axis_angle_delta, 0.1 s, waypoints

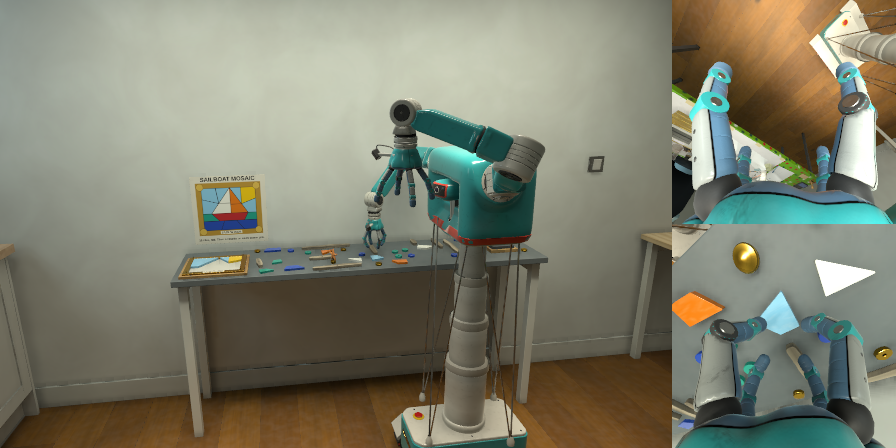R 272 -471 71, -2 -1 -100, 26 -97 0, 54, tips 0 -34 123, 33 0 123, 0 34 123, -34 0 123. L 389 428 485, 0 0 -100, 0 -100 0, 126, tips 0 73 123, 73 0 123, 0 -73 123, -73 0 123. Base. Camera 722 1596 738, -12 -96 -26, -99 13 -2

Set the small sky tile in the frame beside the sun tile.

right position: -0.4 0.6 -1.0; thumb: 0.0 0.0 0.0; index: 0.0 0.0 0.0; middle: 0.0 0.0 0.0; ring: 0.0 0.0 0.0
left position: 0.0 0.0 0.0
base: 0.0 0.0 0.0
